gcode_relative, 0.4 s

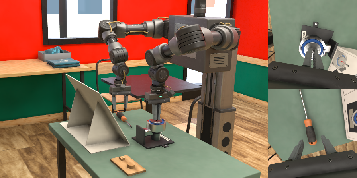R 446 -134 68, 0 0 -100, 100 -6 0, 56. L 419 217 117, 0 0 -100, 100 2 0, 7. Base. Camera 1201 1531 642, -44 -86 -25, -90 44 2

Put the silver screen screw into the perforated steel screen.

T2 G91 G1 X0.9 Y0.7 Z0.0 A0.0 B0.0 C-50.2 S0.0
